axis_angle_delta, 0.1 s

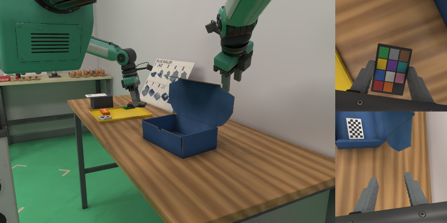R 511 -262 271, 43 43 -79, 87 4 49, 44. L 485 287 113, 16 -12 -98, -63 -78 -1, 53. Base. Camera -101 -846 392, 54 81 -25, 83 -55 0

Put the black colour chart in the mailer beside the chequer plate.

right position: 0.0 0.0 0.0
left position: -0.2 -3.8 0.5; rotation: 0.00 0.00 1.00 9.5; gripper: 4.1
base: 0.0 0.0 0.0
